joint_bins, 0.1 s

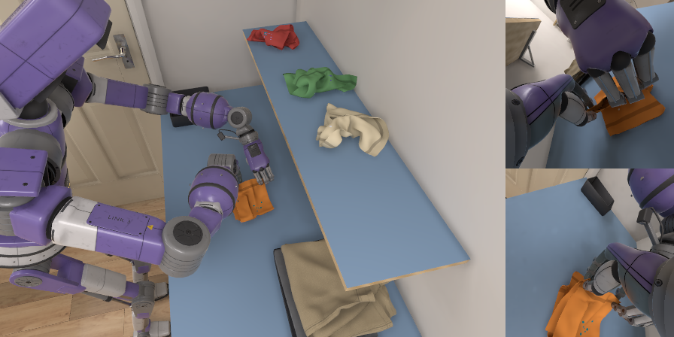R joints 92 24 -95 92 68 -44 -19, 479 47 828, 20 -10 -97, 6 99 -9, 0, tips 15 39 124, 21 52 122, 4 56 126, -13 60 122. L joints 70 26 -53 69 86 -55 -70, 577 47 828, 22 -14 -97, -8 98 -16, 0, tips 16 -41 123, 21 -56 124, 4 -56 126, -13 -60 122. Torso joints 452. Base. Camera 416 -625 1700, 13 64 -76, 97 -23 -3

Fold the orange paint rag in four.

127 119 125 120 124 124 132 0 128 128 128 128 128 128 128 128 128 128 128 128 122 127 135 119 140 128 110 0 128 128 128 128 128 128 128 128 128 128 128 128 128 128 128 128
